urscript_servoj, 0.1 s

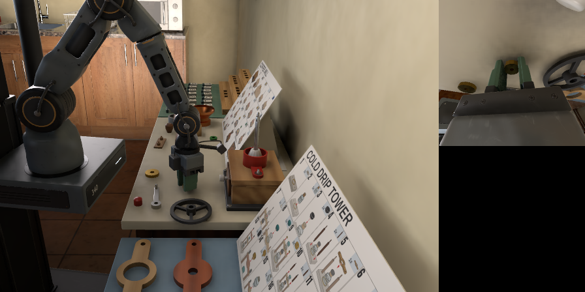R joints -10 29 128 0 23 -28, 401 61 19, 0 0 -100, 62 -79 0, 24. Torso joints 442. Base. Camera 574 -840 547, -9 91 -41, 99 11 3
servoj([-0.1766, 0.5018, 2.2397, -0.0030, 0.3996, -0.4869])
rq_move(189)
set_torso([0.442])
set_base([0.000, 0.000, 0.0000])

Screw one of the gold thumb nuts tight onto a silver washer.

servoj([-0.1768, 0.4702, 2.2446, -0.0030, 0.4265, -0.4867])
rq_move(255)
set_base([0.000, 0.000, 0.0002])
